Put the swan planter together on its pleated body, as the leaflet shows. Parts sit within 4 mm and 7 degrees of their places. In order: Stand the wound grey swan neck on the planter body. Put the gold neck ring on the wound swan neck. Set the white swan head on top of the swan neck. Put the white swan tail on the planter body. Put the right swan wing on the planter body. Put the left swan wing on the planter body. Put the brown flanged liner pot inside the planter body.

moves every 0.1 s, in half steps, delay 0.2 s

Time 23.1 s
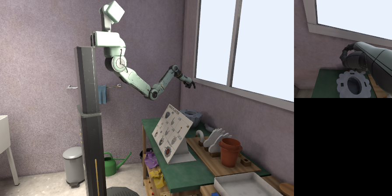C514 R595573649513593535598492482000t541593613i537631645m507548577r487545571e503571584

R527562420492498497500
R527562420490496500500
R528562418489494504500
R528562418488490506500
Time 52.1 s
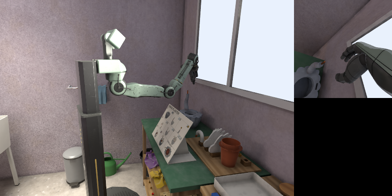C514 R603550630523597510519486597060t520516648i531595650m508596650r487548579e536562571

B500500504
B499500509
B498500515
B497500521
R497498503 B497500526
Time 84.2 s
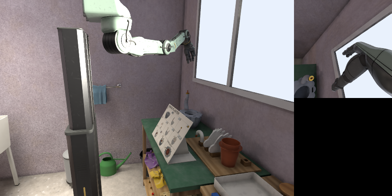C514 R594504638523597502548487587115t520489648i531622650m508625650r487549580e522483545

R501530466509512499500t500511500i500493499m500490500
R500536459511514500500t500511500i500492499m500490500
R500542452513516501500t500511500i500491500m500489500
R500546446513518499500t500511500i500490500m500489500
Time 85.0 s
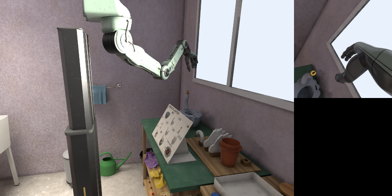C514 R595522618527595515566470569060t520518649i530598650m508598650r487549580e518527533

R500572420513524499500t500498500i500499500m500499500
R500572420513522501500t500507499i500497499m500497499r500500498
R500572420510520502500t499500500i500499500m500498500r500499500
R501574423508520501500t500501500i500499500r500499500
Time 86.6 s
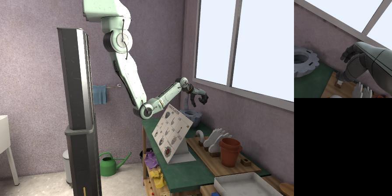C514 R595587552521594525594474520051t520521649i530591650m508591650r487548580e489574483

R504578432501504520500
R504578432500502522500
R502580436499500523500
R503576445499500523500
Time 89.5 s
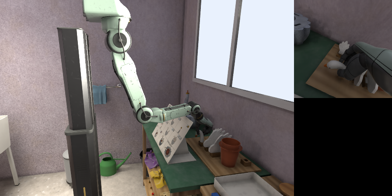C514 R595630529493596525598503518022t520533648i531575650m508574650r487548578e490575476

R500470500r500500497
R500450500r500501497
R499438502502502501500
R500430515502506501500r500501497
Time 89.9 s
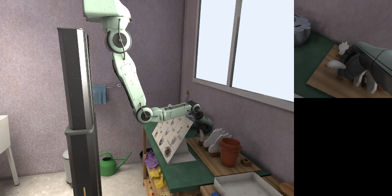C514 R595627530493596525598503518021t520534648i530575650m507574650r487548574e490575476

R500420537502510501500
R499414554502512501500r500501497
R499414565503510499500
R498418568503510499500
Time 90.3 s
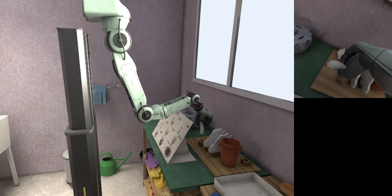C514 R595610535494596527599502513021t520534648i530575650m507573650r487550570e492573479

R497420570502508501500r500501499
R497422575502508501500
R499426575500506500500
R499428577500504500500
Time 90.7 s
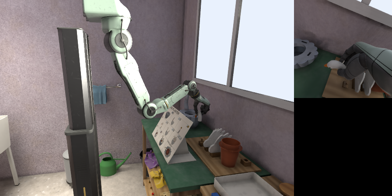C514 R595592550497596529600502505021t520534648i530575650m507573650r487551568e498569489

R498428579503504499500
R498428579
R498430579503502499500
R497430581
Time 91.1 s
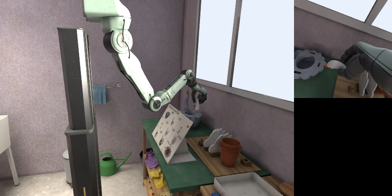C514 R594576568498595530600501501021t520534648i530575650m507573650r487551567e505561501

R496432583502498501500
R498432584
R498436584503498499500
R497436585503496499500
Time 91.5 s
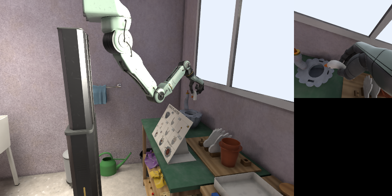C514 R594561586498595531600501501021t520534648i530575650m507573650r487551567e511550515

R497436585503494499500
R499438586503494499500t501525492
R498442588501492498500
R498444590501490498500
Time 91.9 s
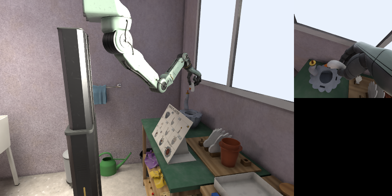C514 R593549603498595532600501504021t520534648i530575650m507573650r487551567e514539525

R497446592502490501500
R497454585502490501500
R500466574503492499500
R499476565503492499500
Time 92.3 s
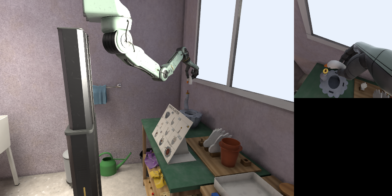C514 R593535625495595531599502512020t519534648i530575650m507573650r487551567e518516539

R501484556503492499500
R501496546503494499500
R500502532503496499500
R501502520
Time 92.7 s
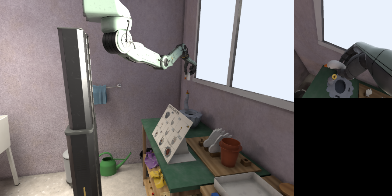C514 R592531638493595531598502517020t519534648i530575650m507573650r487551567e518503544

R503500510501498498500
hold
R502500501
hold
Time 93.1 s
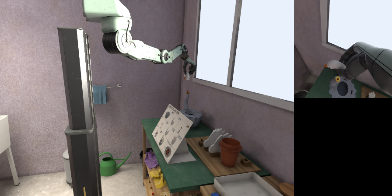C514 R592532643492595531598502520020t519534648i530575650m507573650r487551567e518495547

hold
hold
hold
R499506497
R499522497e498526499
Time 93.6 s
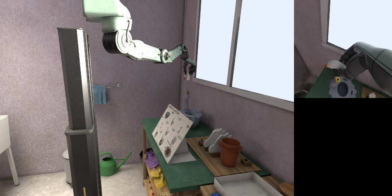C514 R592532643493595531598501520020t519534648i530575650m507573650r487551567e518495547

R500538500e500540500
R500550500e500548500
R502548501e500548500
R500544500e500546500
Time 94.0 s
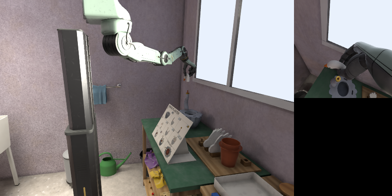C514 R592538643493595531598501520020t519534648i530575650m507573650r487551567e518502546

R501540498e500544500
R499540497e500544500
R500540500e500542500
R500532500e500538500
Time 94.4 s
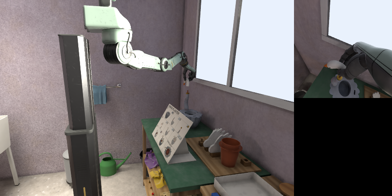C514 R592548643493595531598501520020t519534648i530575650m507573650r487551567e518510546

R500514500e501522498
hold
hold
hold
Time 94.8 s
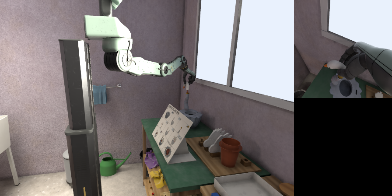C514 R593554644493595531598501520020t519534648i530575650m507573650r487551567e518517546

hold
hold
R503504499
R503506499500498500500
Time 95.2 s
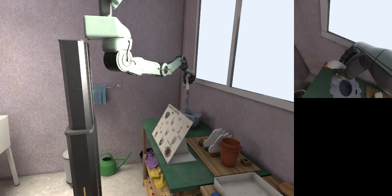C514 R592554643493595531598501520020t519534648i530575650m507573650r487551567e518517546

R503506499
R501508498
R500510500
R500510500
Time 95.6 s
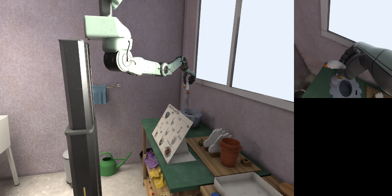C514 R593555643492595531598501521020t519534648i530575650m507573650r487551567e519517546

R500510500
R498510499
R499510497
R501510498
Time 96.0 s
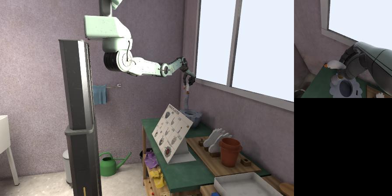C514 R593558643492595531598501521020t519534648i530575650m507573650r487551567e519518546

R500510500
R500510500
R500510500
R501508498
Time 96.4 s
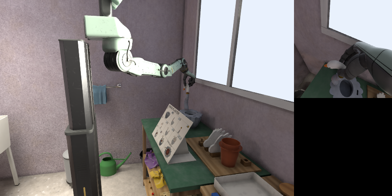C514 R593560643492595531598501521020t519534648i530575650m507573650r487551567e518519546

R501508498502500501500
R501510498
hold
hold
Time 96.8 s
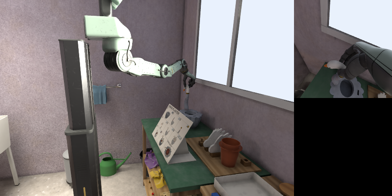C514 R593563643492594532598501521020t519534648i530575650m507573650r487551567e519520546

Rt500517496i499492498m500492497
Rt500504499i500498499m500498499
R500502500t500499500i500501500m500501500
R499496497
R501478492i500501500m500501500
R504456484t500499500i500501500
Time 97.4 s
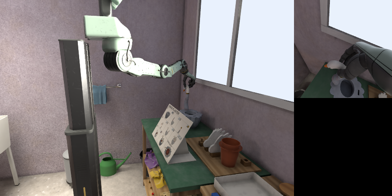C514 R593563643492594532598501521024t520532649i530576650m507575650r487551567e519520546

R509442473498502495500t500497500i500504500m500505500r500499503
R511446463496506490500t500499500i500502500m500504500r500499506
R515472452496510483500t500499500i500503500m500505500r500499506
R520498441494514478500m501503500r500499507
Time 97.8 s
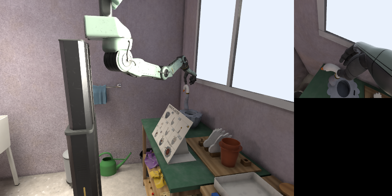C514 R595552638497595531598497518029t519531649i530579650m507579650r487550571e519525544

R523522429491516475500r500499506
R527536418490516472500r500499505
R532548412490516472500
R533554410490516477500
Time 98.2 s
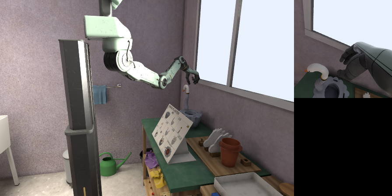C514 R600553625515595527598482509031t519531649i530581650m508581650r487549578e516538541

R534558412491514481500
R533562414491512485500
R534564417494510489500
R534564417496506494500
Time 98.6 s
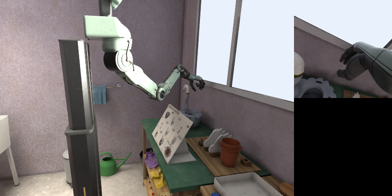C514 R608565605533593518594466501031t519531649i530581650m508582650r487549580e512557531

R532564416498504499500
R534564417498502504500
R535566419501500509500
R535566419504498512500
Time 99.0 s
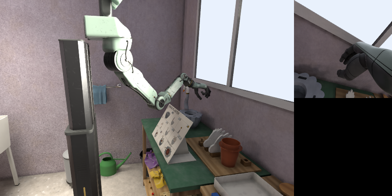C514 R615579586536592515593464497031t519531649i530581650m508582650r487549580e511569519

R535568419504496517500
R535568421504494521500
R536570422507492525500
R536572422509490530500
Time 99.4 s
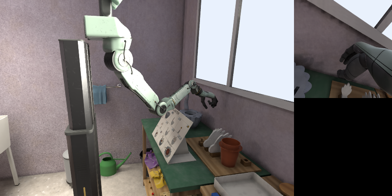C514 R623594569526595517597474499031t519531649i530581650m508582650r487549580e513576507

R534570428510488532500
R534566434510488534500
R530558443509488532500
R525550456506488528500
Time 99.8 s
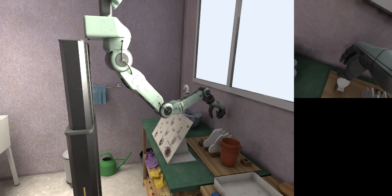C514 R630612551498597525600500508031t519531649i530581650m508582650r487549580e525572495

R521544465505490526500
R515536474504492521500
R510528480505494515500
R506516490503498510500
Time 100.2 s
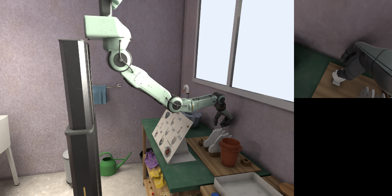C514 R634622543476593529597520516031t519531649i530581650m508582650r487549580e537561490

R503506497
R500500500500500500500
hold
R500500500
